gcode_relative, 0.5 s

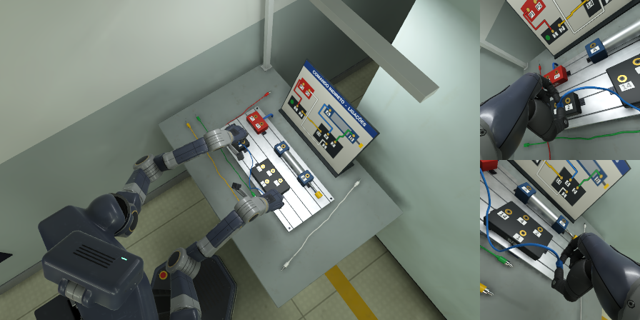R 551 39 133, 0 -3 -100, 100 7 0, 2, tips 17 34 106, 18 58 108, 7 45 63, -10 43 56, -22 42 51. L 596 326 132, -2 7 -100, -97 -23 1, 2, tips 18 -35 106, 19 -58 108, 6 -45 63, -10 -43 56, -22 -42 51. Base. Camera 313 -200 1382, 18 34 -92, 83 -56 -4

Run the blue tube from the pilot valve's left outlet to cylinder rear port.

T1 G91 G1 X78.6 Y58.9 Z-1.0 A26.7 B1.9 C3.2 S0.0
T2 G91 G1 X96.1 Y-43.9 Z-0.7 A-24.7 B-6.4 C10.1 S0.0
T2 M100 (thumb) 0.1 -1.0 0.0
T2 M100 (index) 0.6 1.1 -1.0
